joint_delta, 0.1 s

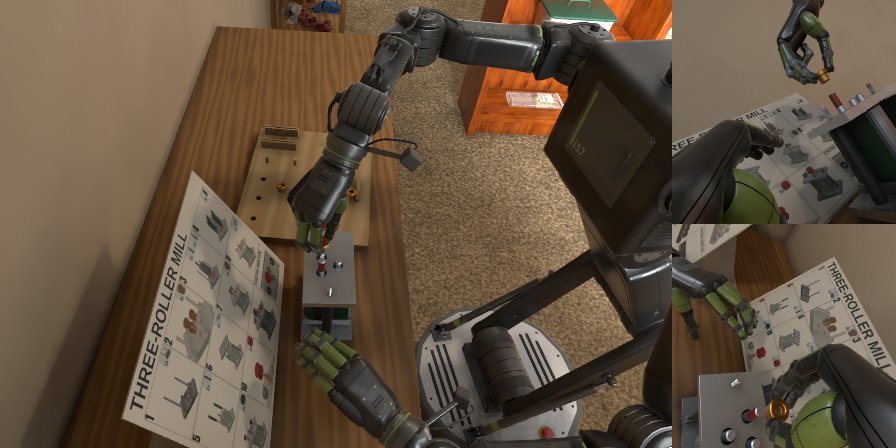R joints 93 15 -87 77 78 -60 22, 576 48 222, 0 -1 -100, 74 68 -1, 15, tips 15 32 123, 24 62 125, 6 62 124, -10 43 56, -22 42 51. L joints 27 40 -26 73 138 -46 -89, 581 208 106, 44 -67 -60, -42 43 -80, 96, tips 15 12 123, 21 -106 124, 4 -106 125, -13 -107 122, -28 -104 102. Torso joints 443. Base. Camera 668 555 839, -14 -65 -74, -99 16 5

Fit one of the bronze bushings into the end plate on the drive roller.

R486493495494486516500485t502525490i498484494m499489496r500500500l501499501 L500500499503499502501500t500500500i500500500m500500500 B500500500
